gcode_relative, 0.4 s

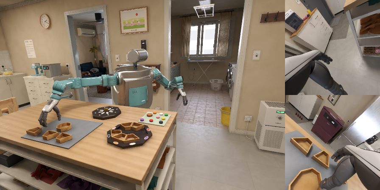R 425 -731 933, 0 0 -100, 57 -82 0, 76, tips 15 1 125, 21 92 125, 4 92 125. L 332 387 815, -19 0 -98, -98 0 19, 96, tips 15 12 123, 21 -106 124, 4 -106 125. Base. Camera 1467 -647 1337, -85 45 -28, 48 88 -4

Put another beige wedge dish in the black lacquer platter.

T1 G91 G1 X-39.6 Y-74.1 Z-1.3 A-0.1 B-0.1 C0.8 S75.9
